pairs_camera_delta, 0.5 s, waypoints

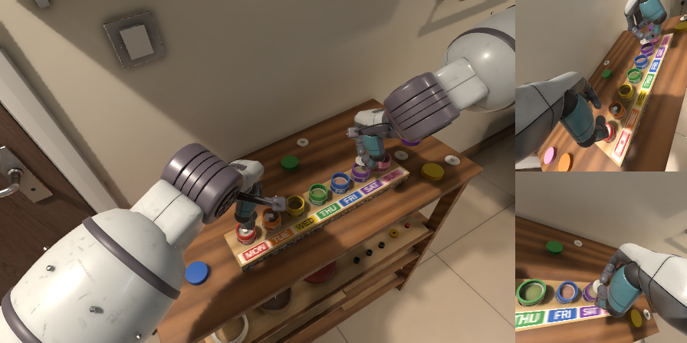R 253 -32 708, 12 67 73, -3 -73 68, 0, tips 24 44 133, 28 69 136, 9 56 79. L -9 82 626, 11 68 73, -15 73 -66, 7, tips 24 -38 133, 27 -78 136, 9 -54 93. Camera 609, -11 -68 -73

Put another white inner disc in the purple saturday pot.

R: position x=+0 y=+9 z=+7 rotation rx=-0.7 ry=+0.2 rz=-0.2 thumb thumb_x=+0 thumb_y=+3 thumb_z=-1 index index_x=+0 index_y=-3 index_z=-1 middle middle_x=+0 middle_y=-1 middle_z=+3 | L: position x=+1 y=-1 z=+0 rotation rx=+0.2 ry=+0.2 rz=-0.1 thumb thumb_x=+0 thumb_y=+0 thumb_z=+0 index index_x=+0 index_y=+0 index_z=+0 middle middle_x=+0 middle_y=+0 middle_z=+0
